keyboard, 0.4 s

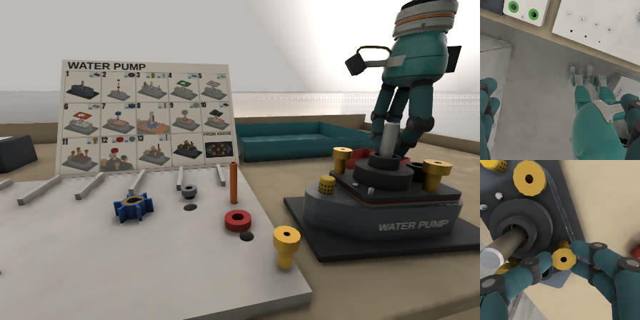R 235 77 301, 1 100 0, 22 0 98, 17, tips 0 -16 144, 12 19 146, -12 19 146. L -355 -210 -18, 0 100 0, 88 0 48, 126, tips 0 75 145, 12 -74 147, -12 -74 147. Base. Head -29 18. Camera 187, 0 31 95, 100 0 0

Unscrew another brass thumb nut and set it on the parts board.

R> d1 w1 q36 x16 thumb 0 6 -3 index 0 -5 -2 middle 0 -5 -1
